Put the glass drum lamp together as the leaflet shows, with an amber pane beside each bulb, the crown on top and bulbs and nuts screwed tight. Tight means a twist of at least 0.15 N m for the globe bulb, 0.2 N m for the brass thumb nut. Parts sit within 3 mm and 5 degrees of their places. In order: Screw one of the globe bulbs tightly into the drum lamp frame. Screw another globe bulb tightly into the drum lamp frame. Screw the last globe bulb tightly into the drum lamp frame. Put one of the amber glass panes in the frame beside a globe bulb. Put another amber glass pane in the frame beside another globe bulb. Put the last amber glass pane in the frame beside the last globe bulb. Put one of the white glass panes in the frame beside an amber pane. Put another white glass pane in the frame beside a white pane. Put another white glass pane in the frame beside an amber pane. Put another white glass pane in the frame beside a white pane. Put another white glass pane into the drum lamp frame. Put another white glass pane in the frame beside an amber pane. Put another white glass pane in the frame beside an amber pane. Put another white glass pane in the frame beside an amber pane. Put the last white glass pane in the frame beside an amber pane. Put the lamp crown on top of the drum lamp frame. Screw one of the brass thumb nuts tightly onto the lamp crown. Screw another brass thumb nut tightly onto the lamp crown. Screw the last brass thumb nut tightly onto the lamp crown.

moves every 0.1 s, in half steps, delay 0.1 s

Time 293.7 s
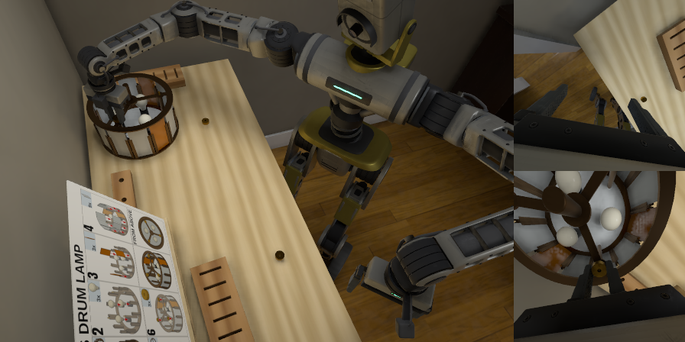C554 R399704443500600501591500459025e454645489 L568683302500600500410499544110e635618328

R500502500500606500500
R500502502500604500500
R500502502500604502500
R500502500500606502500
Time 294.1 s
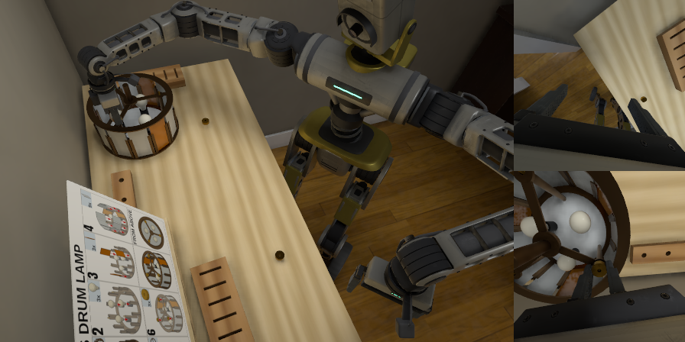C554 R399704443500600500536500407025e454646489 L568683302500600500410499544110e635618328

R500502500500606500500
R500502500500604500500
R500502500500604500500
R500502500500606500500
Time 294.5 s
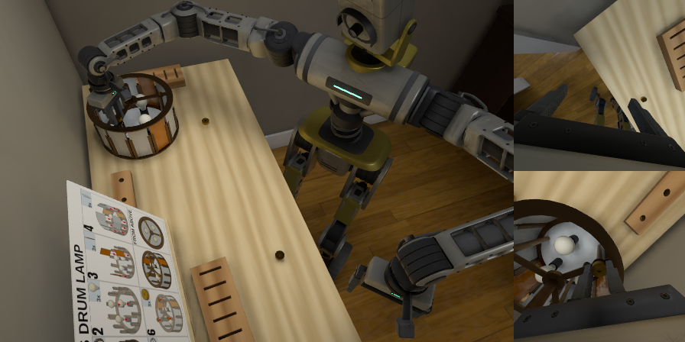C554 R399704443500600500459500409025e454646489 L568683303500600500410499544110e635618328

R500502500500606500500
R500502500500604500500
R500502500500604500500e498494502
R500502500500604500500
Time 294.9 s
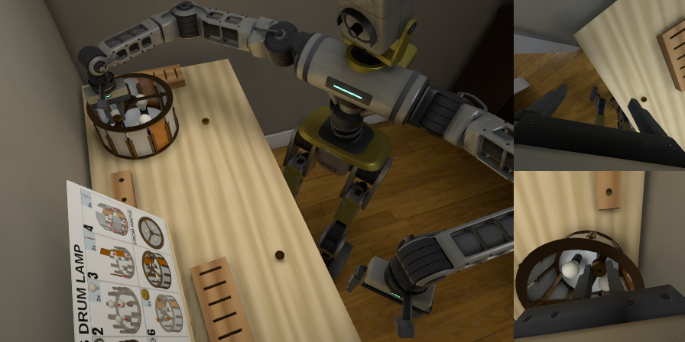C554 R399704443500600500407500464025e454646489 L568683303500600500410499544110e635618328

R500502500500606500500
R500502500500606500500
R500502500500598500500
R500502500500562500500
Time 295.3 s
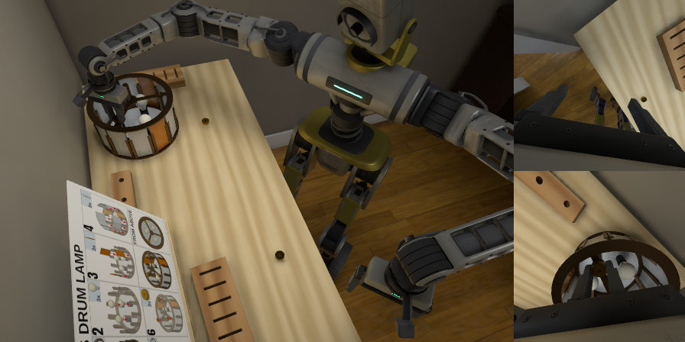C554 R399704443500600500409500540025e454645489 L568683303500600500410499544110e635618328

R500502500500524500511
hold
R500500500500498500500
R500498500500488500500
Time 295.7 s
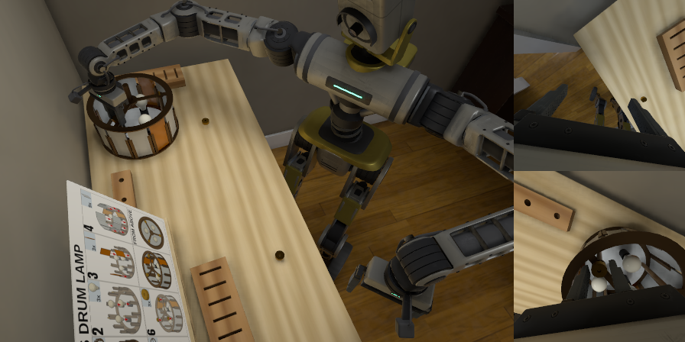C554 R399704443500600500418500557036e454645489 L568683303500600500410499544110e635618328

R498498500500472500500
R498500500500438500500
R500502500500406500500
R500500500500392500500
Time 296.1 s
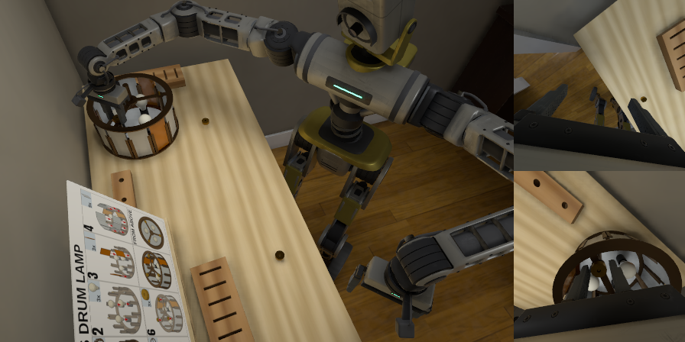C554 R399704443500600500404500526036e454645489 L568683303500600500410499544110e635618328

R500498500500390500500
R500500500500388500500
R500500500500388500500
R500500500500390500500
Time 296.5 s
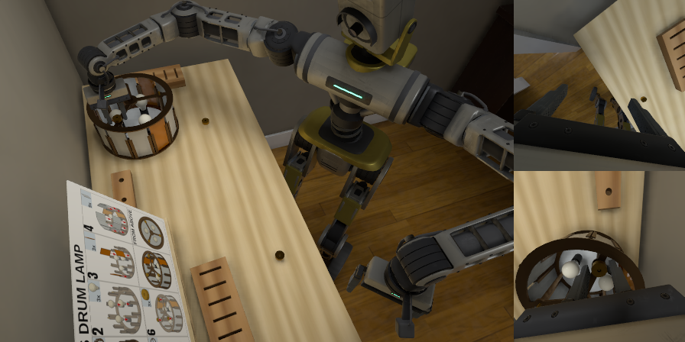C554 R399704443500600500415500447036e454646489 L568683303500600500410499544110e635618328

R500500500500390500500
R500500500500388500500
R500500500500388500500
R500500500500390500500
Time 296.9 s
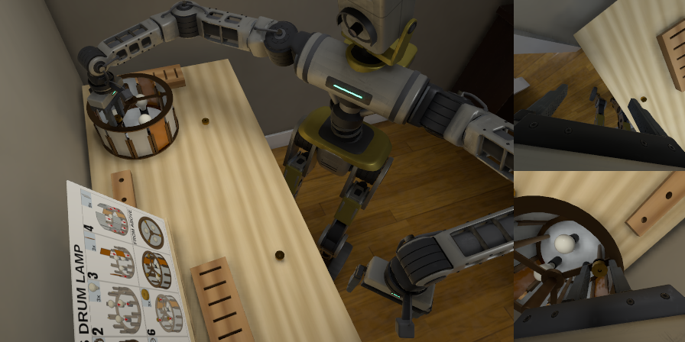C554 R399704443500600501482501402036e454646489 L568683303500600500410499544110e635618328

R500500500500390500500
R500500500500388500500
R500500500500388500500
R500500500500390500500
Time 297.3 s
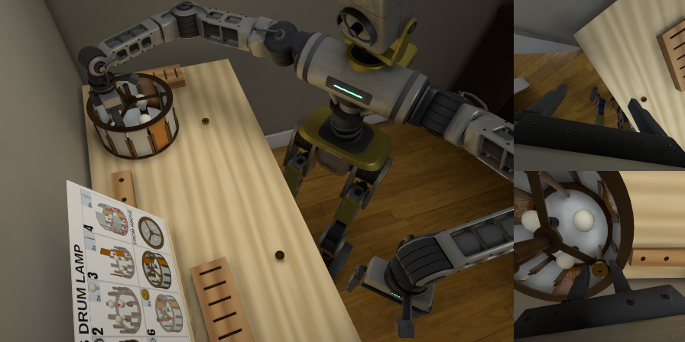C554 R399704443500600501561501420036e454646489 L568683303500600500410499544110e635618328

R500500500500390500500e498494502
R500500500500390500500
R500500500500390500500
R500500500500388500500
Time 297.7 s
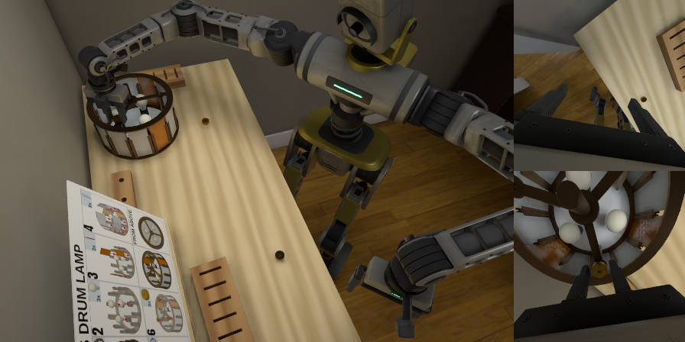C554 R399704443500600501600500490036e454645489 L568683303500600500410499544110e635617328

R500500500500388500500
R500500500500390500500
R500500500500390498500
R500500500500388498500
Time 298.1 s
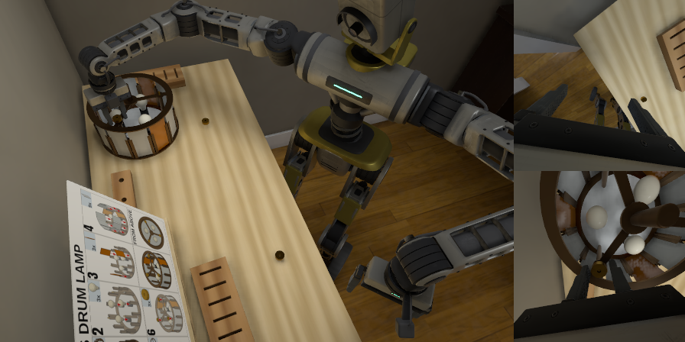C554 R399704443499600500574500567036e454645490 L568683303500600500410499544110e635617328

R500500498500388500500
R500500500500390500500
R500500500500398500500
R500500500500434500500
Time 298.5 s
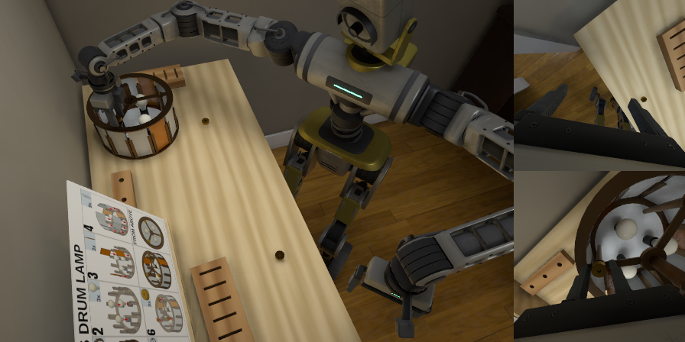C554 R399704443500600500501500600036e454646489 L568683303500600500410499544110e635617328

R500500500500474500465
hold
hold
hold
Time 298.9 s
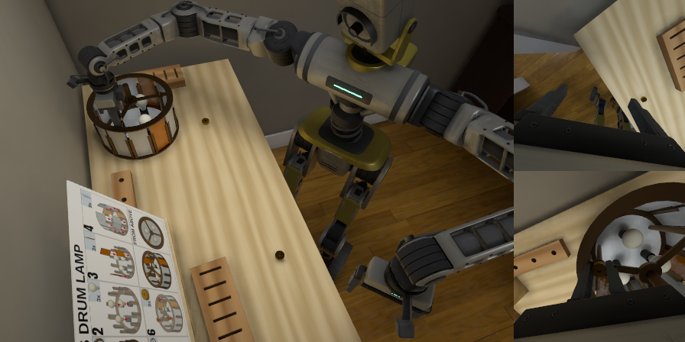C554 R399704443500600500481500598025e454646489 L568683303500600500410499544110e635617328

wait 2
R500502500502544500500
R500502500500588500500
R500502500500604500500
R500502500500604500500
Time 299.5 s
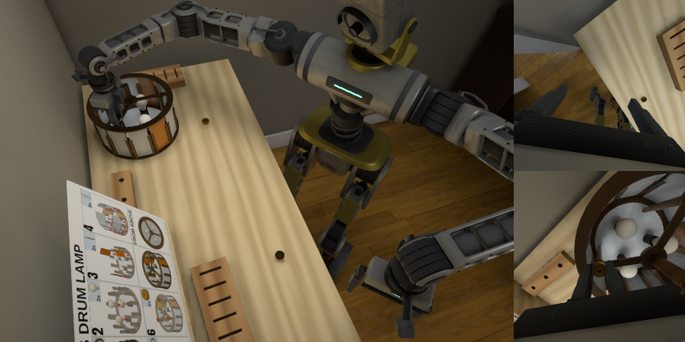C554 R399704443500600500532500595025e454646489 L568683303500600500410499544110e635617328

R500502500500606500500
R500502500500606500500
R500502500500604500500
R500502500500604500500
